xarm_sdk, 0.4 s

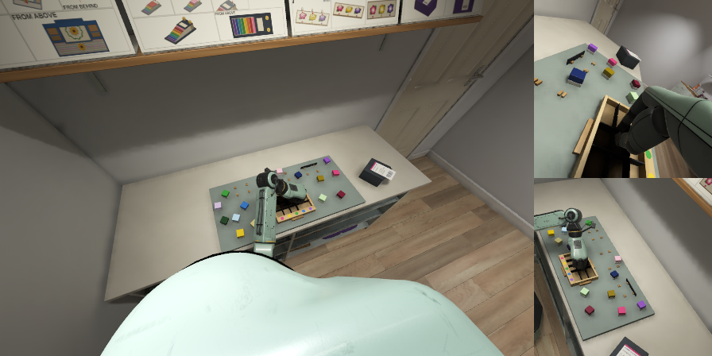R 442 -372 44, -3 -8 -100, -32 -94 9, 0, tips 19 43 149, 22 64 151, 8 55 75, -14 52 67. Base. Camera 96 -35 826, 54 -28 -79, -46 -89 0
arm.set_servo_cartesian([442.5, -371.8, 43.7, 174.9, -0.1, -18.5])
arm.set_gripper_position(0)
arm.move_thumb(19.2, 43.1, 148.5)
arm.move_index(22.3, 63.6, 150.7)
arm.move_middle(8.3, 54.6, 75.3)
arm.move_ring(-13.5, 51.5, 66.9)
base.move(0.0, 0.0, 0.0)

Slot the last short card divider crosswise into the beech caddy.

arm.set_servo_cartesian([443.3, -371.4, 57.2, 174.9, -0.1, -18.5])
arm.set_gripper_position(44)
arm.move_thumb(19.2, 37.6, 148.5)
arm.move_index(20.7, 74.4, 151.2)
arm.move_middle(8.3, 51.9, 85.2)
arm.move_ring(-13.5, 48.2, 75.9)
base.move(-0.1, 0.0, 0.0)
